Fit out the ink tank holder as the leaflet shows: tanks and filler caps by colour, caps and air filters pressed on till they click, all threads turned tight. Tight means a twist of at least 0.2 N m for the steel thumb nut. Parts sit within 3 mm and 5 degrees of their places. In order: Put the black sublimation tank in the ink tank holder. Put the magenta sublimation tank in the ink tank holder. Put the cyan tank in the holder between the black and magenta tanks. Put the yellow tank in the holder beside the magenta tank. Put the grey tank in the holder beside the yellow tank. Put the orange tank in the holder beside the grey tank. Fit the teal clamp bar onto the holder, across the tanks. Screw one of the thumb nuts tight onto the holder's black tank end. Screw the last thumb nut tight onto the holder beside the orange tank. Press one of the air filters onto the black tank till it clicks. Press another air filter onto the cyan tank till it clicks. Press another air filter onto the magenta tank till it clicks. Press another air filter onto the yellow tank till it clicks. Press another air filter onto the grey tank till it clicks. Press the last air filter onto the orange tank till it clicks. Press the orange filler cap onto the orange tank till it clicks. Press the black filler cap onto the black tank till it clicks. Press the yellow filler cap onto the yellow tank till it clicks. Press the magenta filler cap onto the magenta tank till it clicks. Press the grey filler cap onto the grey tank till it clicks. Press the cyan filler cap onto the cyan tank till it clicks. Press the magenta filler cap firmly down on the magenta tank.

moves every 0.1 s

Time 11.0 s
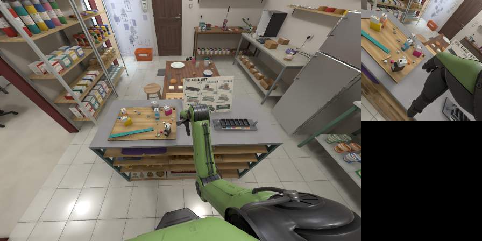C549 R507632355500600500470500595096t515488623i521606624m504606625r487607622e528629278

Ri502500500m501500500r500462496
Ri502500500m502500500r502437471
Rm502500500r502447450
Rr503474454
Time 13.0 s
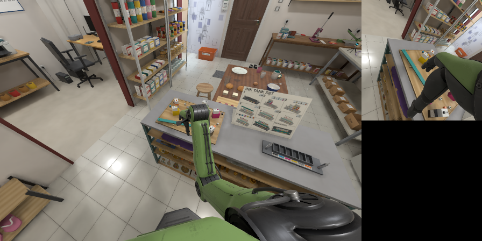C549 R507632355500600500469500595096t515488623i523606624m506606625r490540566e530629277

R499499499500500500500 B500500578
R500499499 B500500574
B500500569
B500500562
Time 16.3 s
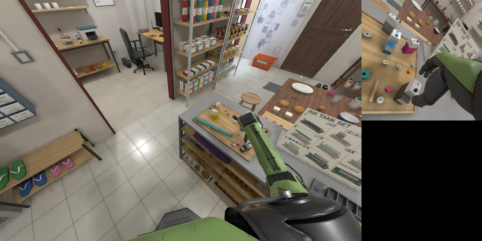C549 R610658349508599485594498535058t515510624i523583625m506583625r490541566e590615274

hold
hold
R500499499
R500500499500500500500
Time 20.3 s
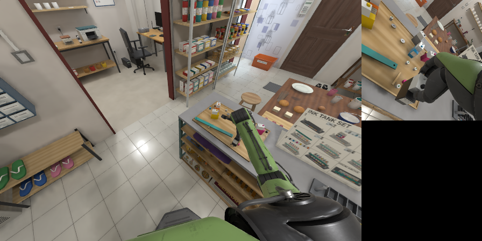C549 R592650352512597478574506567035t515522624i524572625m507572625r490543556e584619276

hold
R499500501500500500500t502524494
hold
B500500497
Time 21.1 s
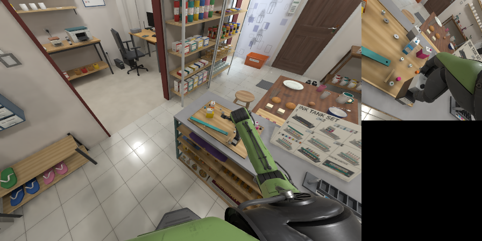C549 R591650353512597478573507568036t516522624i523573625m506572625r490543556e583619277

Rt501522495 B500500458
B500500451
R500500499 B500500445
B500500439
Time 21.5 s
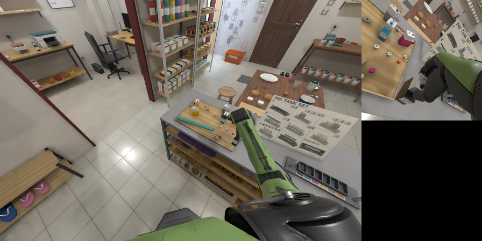C549 R591650352512597477573507568036t516522625i523573625m506572625r490543556e583619278

Rt501521495i499489498 B500500434
Rt501520495m500491497 B500500428
Ri499490498 B500500425
R500499499 B500500421
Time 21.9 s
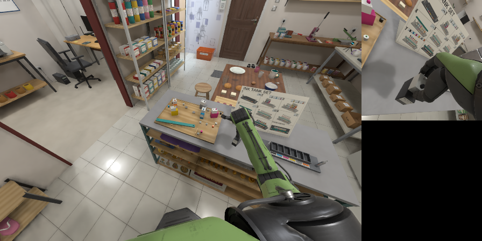C549 R591650353512597478573507568036t516522625i523573625m506572625r490543556e582619278

Rt500519495 B500500418
B500500416
R500499500500501500500 B500500414
B500500414
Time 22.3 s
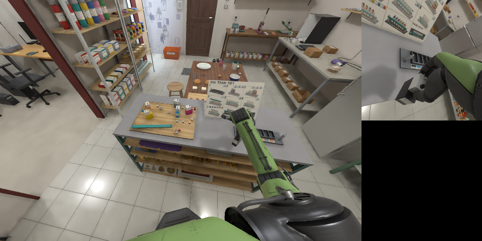C549 R591650353512597477574507567036t515522625i523572625m506572625r490543556e582619278

Rt501520495 B500500414
B500500415
B500500416
B500500418
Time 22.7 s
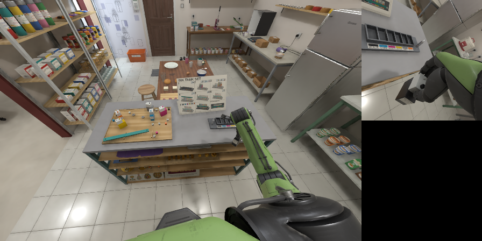C549 R591650353512597477574507567036t515522625i523573625m506572625r490543556e582619278

B500500421
B500500425
B500500430
B500500435
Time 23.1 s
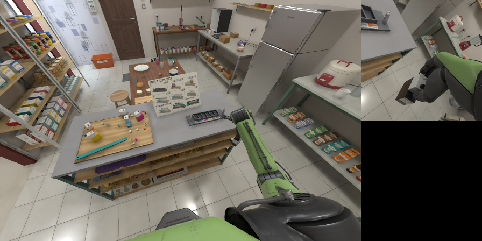C549 R591650353512597477574507567036t515522625i523573625m506572625r490543556e582619278

B500500440
B500500447
B500500454
R499499500 B500500460
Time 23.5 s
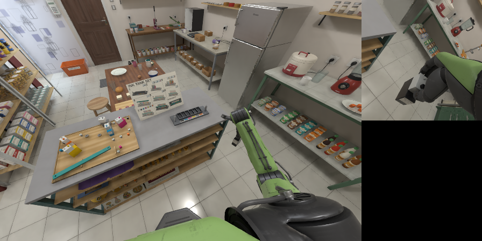C549 R591650353512597477574507567036t515522625i523573625m506572625r490543556e583619277

R499499500500499500500 B500500467
B500500475
R499499500 B500500483
R499499501 B500500491
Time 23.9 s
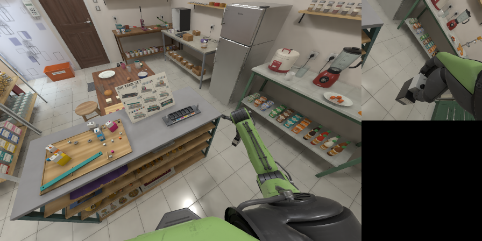C549 R591650353512597478573507568036t515522625i523573625m506572625r490543556e583619276

B503500497
B512500500
B526500501
B540500501
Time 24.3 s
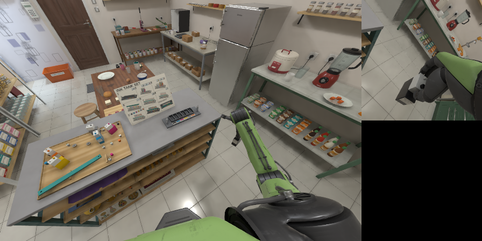C548 R591650354512597478573506568036t515522625i523573625m506572625r490543556e584619276

B550500501
B558500500
R499500501 B563500500
B564500500
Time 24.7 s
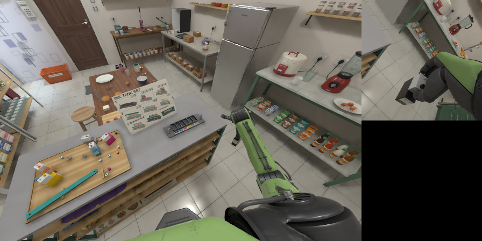C549 R591650353512597478573507568036t515522625i523573625m506572625r490543556e584619273

B562500500
B556500499
B548500499
B537500500
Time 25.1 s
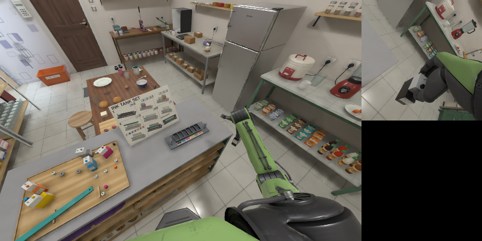C549 R591651352512597477573507568036t515522625i523573625m506572625r490543556e584619275

B524500500
B510500501
B502500511
B499500528
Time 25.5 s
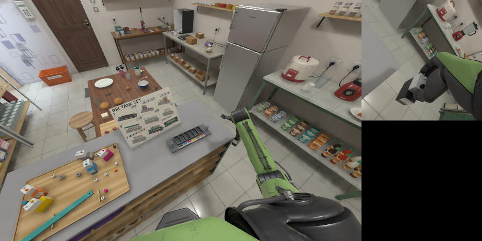C549 R591650353512597478573507568036t515522625i523573625m506572625r490543556e584619276

B499500546
R497500503 B500500555
B500500554
B500500542
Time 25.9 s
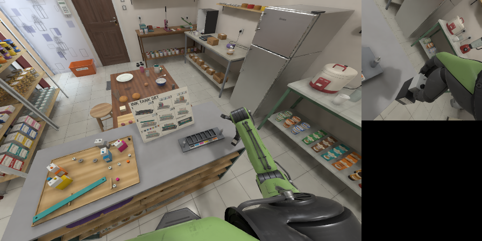C549 R591650353512597477573507568036t515522625i523573625m506572625r490543556e585619274

Rt500520494 B500500523
R501498497
R502499498
R501500500t501522494i500489497m499489497
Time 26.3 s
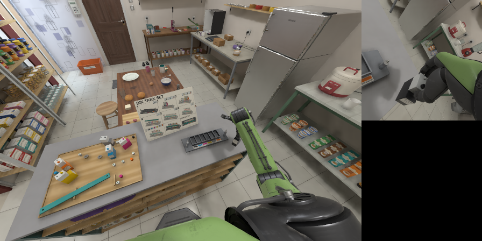C549 R591650353512597478573507568036t515522624i523572625m506573625r490543556e583619276

Rt501524493i500487497m499488496
Rt502525493
hold
Ri498488497
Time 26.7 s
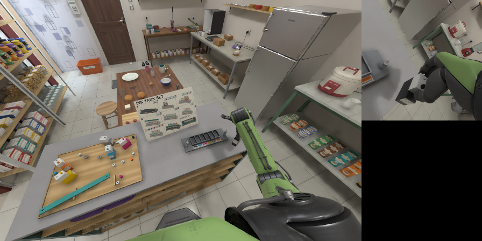C549 R591650353512597478573507568035t514522624i524572625m506572625r490543556e584619276

hold
hold
R497498501500499500500
R482494504500492501500
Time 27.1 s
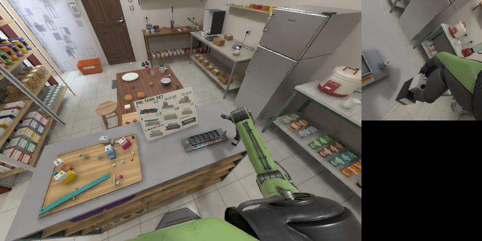C549 R590650353512597478572507569035t514522624i524572625m506572625r490543556e583619276

R465489507500484503500
R451485509500478504500
R443483511501475504500
R440483512502473504500
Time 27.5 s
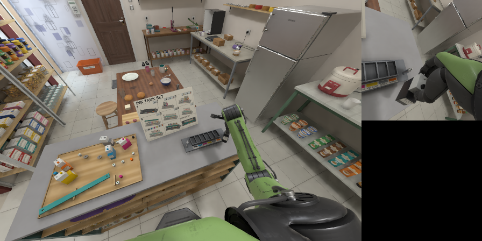C549 R570644357514598483545509589035t514522624i524572625m506572625r490543556e575622279

R439485511504473504500t503524494
R439489511505473504500
R438494510505473503500
R438499509505473503500
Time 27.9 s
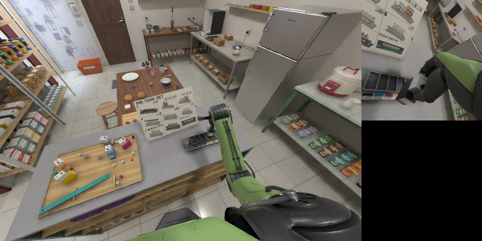C549 R545640362514599495507504600035t515522624i524572625m506572625r490543556e559627281

R438505508505474502500t502523494m500489497
R442515507505473500500
R450524505504474497500
R472533501502484497500i499489498m500490497
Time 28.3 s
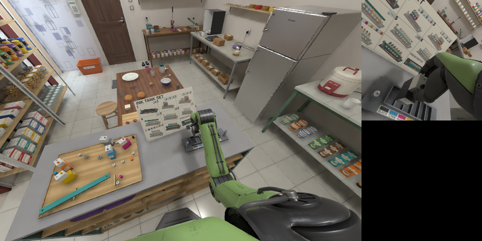C549 R523647366516599506470499595035t515522624i524572625m506572625r490543556e542631278

R493537499501495499500t502522494
R503535499
R502527499
R500515499
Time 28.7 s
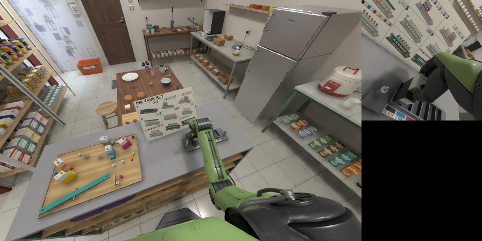C549 R523660365515599507469499595035t515522624i524572625m506572625r490543556e541633272

hold
R499500500
hold
hold
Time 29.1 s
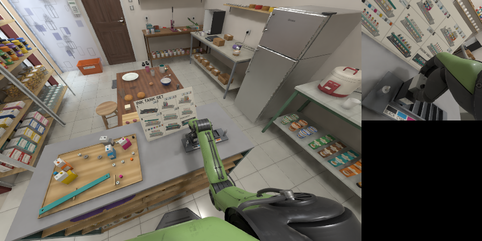C549 R523661365515599507469498595035t515522624i524572625m506572625r490543556e541633272

R500501500
R500503499500501501500
hold
R500501499
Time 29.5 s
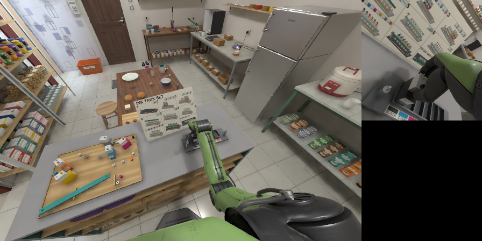C549 R523662365515599507470498595035t515522624i524572625m506572625r490543556e542633271

R500501500
R500503500
R500504500
R500504500
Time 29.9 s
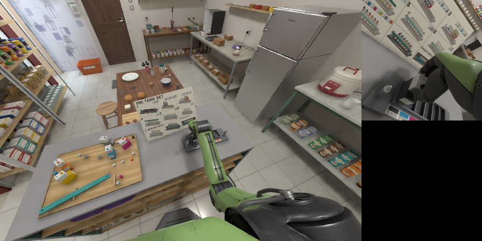C549 R523663365515599507470498595035t515522624i524572625m506572625r490543556e542633271

R500503500
hold
hold
hold
R499506500
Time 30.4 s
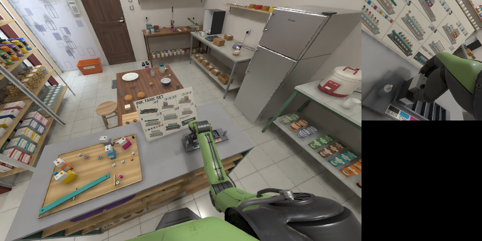C549 R523664365515599507470498595035t515522624i524572625m506572625r490543556e542633271

R499513500t501516496i499492498m499493498
R500511499t500505499i500497499m500497499
Rt500499500i500501500m500501500
Rt500498500i500502500m500502500
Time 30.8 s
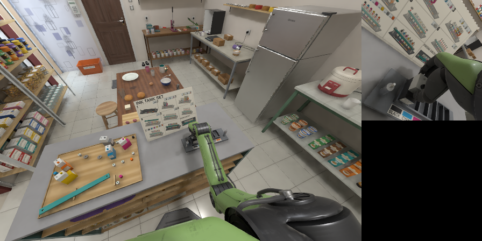C549 R523668365515599507470498595038t515520624i524573625m506573625r490543556e542634270

Rt500497500i500503500m500503500
Rt500496500i500504500m500504500
Rt500495500i500505500m500505500r500498504
Rt500497500i500503500m500503500r500499505
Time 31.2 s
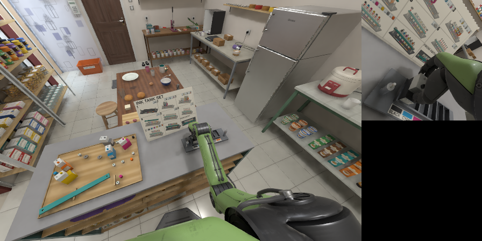C549 R523668365515599507470498595047t515516624i524578625m506578625r490542557e542634270

Rm500501500r500499505
Rr500499506
R500498500
R500490500r500499504
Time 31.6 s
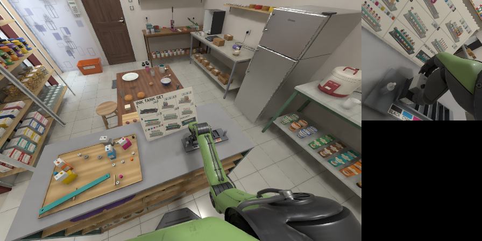C549 R523668365515599507470498595049t515515624i524579625m506579625r490541564e542634270

R500481501
R500476500
R502475502499501499500t500501500
R516473511499506499500t501506500i500498500m500498500r500500499
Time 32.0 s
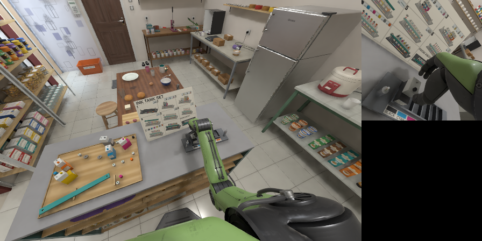C549 R523659366515599506470498595049t515515624i524579625m506579625r490540566e542633273

R531470521500512499500t500501500i500500501m500499500r500501500
R538473524500514499500i500499500r500500501
R536480522500512499500r500500501
R523489513501508499500
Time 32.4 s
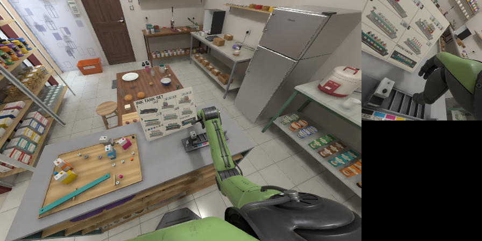C549 R535649373517599504485499599046t515516624i524578626m506578625r490540566e549627283

hold
R501499499
hold
hold
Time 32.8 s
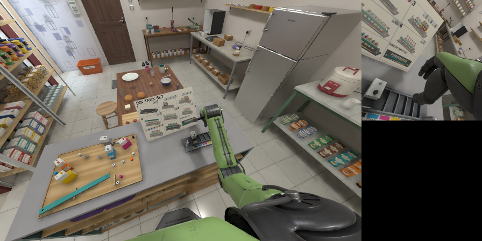C549 R539647375517598504490498599047t515516624i524577625m506578625r490540566e551627284

B500500505
B500500515
B500500527
R498500501 B500500537
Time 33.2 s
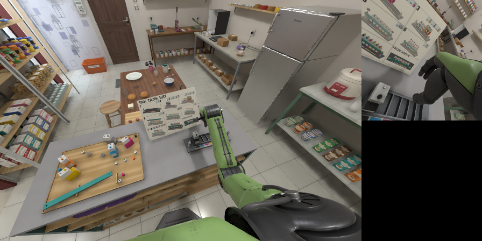C549 R539647375517598504490498599047t515516624i524577625m506578625r490540566e551627284

R498500501 B500500547
B500500556
R499500500500500500500 B500500563
B500500569
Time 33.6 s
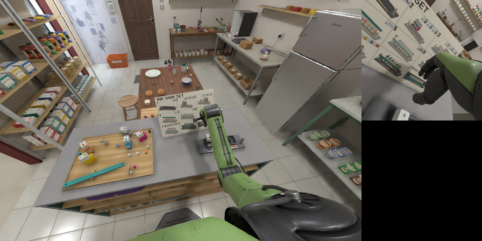C549 R539647375517598504490498599047t515516624i524577625m506578625r490540566e551627284

B500500575
B500500579
B500500582
R499499500 B500500582
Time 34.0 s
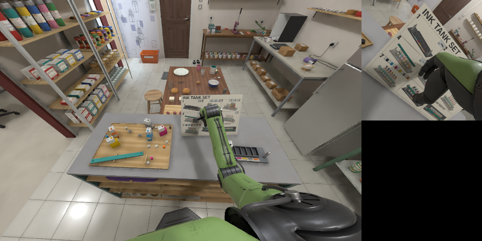C549 R539647375517598504490498599047t515516624i524577625m506578625r490540567e551627284

B500500581
B500500579
B500500576
B500500571
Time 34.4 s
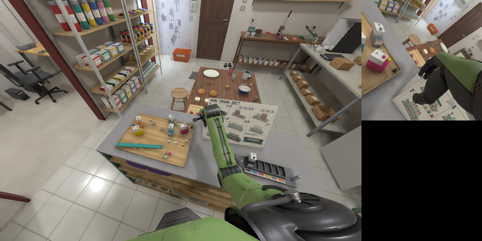C549 R539647376517598504490498599047t515516624i524577625m506578625r490540567e549627285

B500500563
B500500556
R501500499 B500500547
B500500537
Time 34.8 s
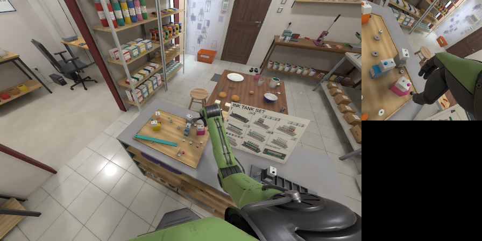C549 R539647375517598504490498599047t515516624i524577625m506578625r490540567e551627284

B500500527
B500500516
R501500500
hold
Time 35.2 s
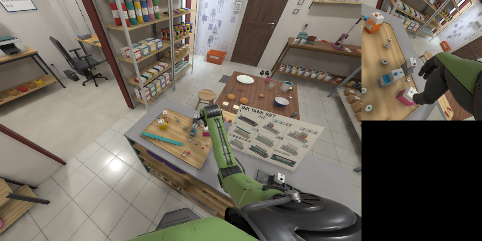C549 R539647375517598504490498599047t515516624i524577625m506578625r490540567e551627284

hold
hold
hold
R510512503499504500500
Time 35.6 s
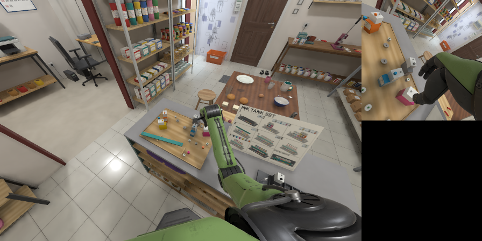C549 R539647376517598504490498599047t515516624i524577625m506578625r490540566e551627284

R520524507499507501500
R522530508499509502500
R519527506499508502500
R511516503500505501500
